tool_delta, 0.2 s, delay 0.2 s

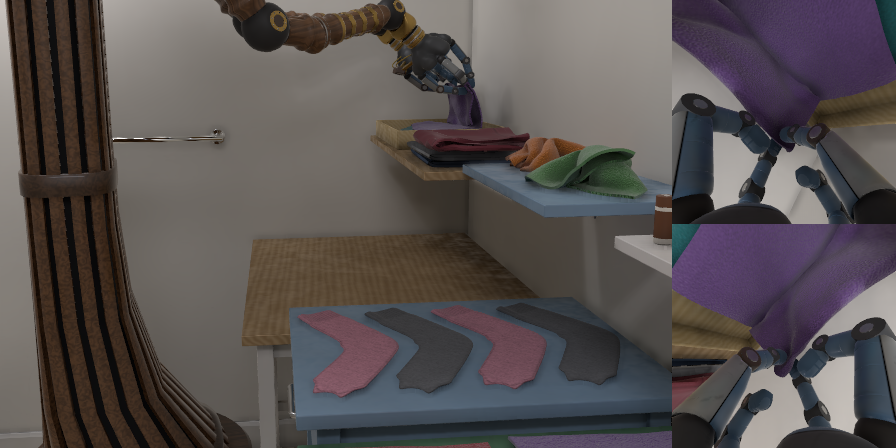R 346 56 2079, 72 68 13, 68 -73 6, 4, tips 0 -8 177, 34 0 132, 2 16 181, -34 0 133. L 332 59 2304, 73 68 -1, -68 73 -6, 3, tips 0 5 176, 35 0 132, -2 -17 182, -34 0 132. Camera 1282, 0 20 98, 100 1 0

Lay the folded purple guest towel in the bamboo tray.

R501476489506500500496t500504498i500500500m498490495r500500500 L501524489495501499497t500498499i499500501m502511494r500500500
